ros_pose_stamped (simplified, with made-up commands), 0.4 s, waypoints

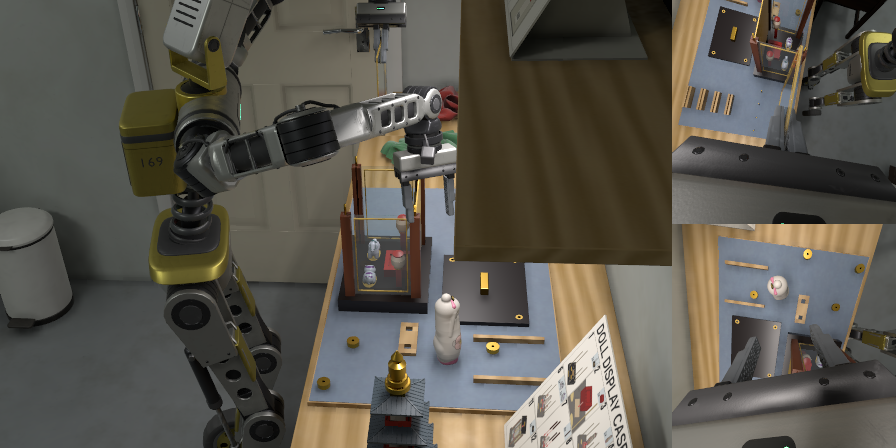R 458 -266 300, 3 -24 -97, -99 -15 0, 67. L 432 228 414, -12 -52 -84, -98 22 1, 3. Base. Camera 217 -1663 1186, 4 84 -54, 99 -8 -6
right_pose: {position: {x: 0.4581, y: -0.2661, z: 0.2997}, orientation: {x: 0.753, y: -0.647, z: 0.090, w: 0.079}}
right_gripper: {position: 0.0673}
left_pose: {position: {x: 0.4315, y: 0.2281, z: 0.4145}, orientation: {x: 0.600, y: -0.750, z: 0.172, w: 0.220}}
left_gripper: {position: 0.0027}
base: {forward: 0.0000, left: 0.0000, turn_left: 0.000}

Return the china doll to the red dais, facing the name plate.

right_pose: {position: {x: 0.4645, y: -0.3046, z: 0.2813}, orientation: {x: 0.590, y: -0.798, z: 0.071, w: 0.099}}
right_gripper: {position: 0.0702}
left_pose: {position: {x: 0.4314, y: 0.2280, z: 0.4148}, orientation: {x: 0.600, y: -0.750, z: 0.172, w: 0.220}}
left_gripper: {position: 0.0000}
